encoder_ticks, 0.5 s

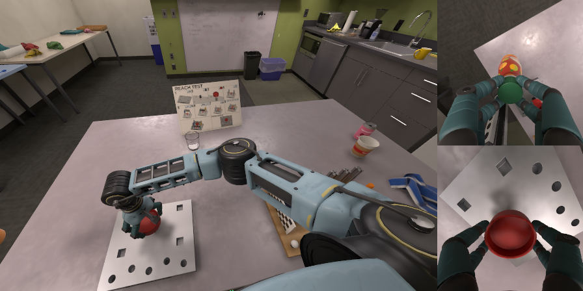R joints 72 -4 -94 73 -106 82 132, 416 103 853, 0 0 -100, -60 80 0, 65, tips 19 -40 131, 19 41 131, -19 43 131, -19 -41 131. L joints 113 65 -93 71 -87 110 -35, 491 471 1146, 0 0 -100, 74 -67 0, 16, tips 19 16 130, 19 -16 130, -19 -13 130, -19 12 130. Torso joints 722. Base. Camera 129 -32 1425, 64 -31 -71, -43 -90 0
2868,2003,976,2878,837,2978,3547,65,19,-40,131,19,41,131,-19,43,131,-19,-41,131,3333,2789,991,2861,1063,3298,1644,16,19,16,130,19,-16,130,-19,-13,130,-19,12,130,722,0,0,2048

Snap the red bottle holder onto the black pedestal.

2852,1997,964,2860,827,2960,3540,50,18,-17,126,22,2,121,-16,4,122,-16,-3,122,3334,2787,991,2857,1062,3300,1643,0,17,-9,117,24,20,106,-13,15,113,-13,-17,112,722,0,0,2048
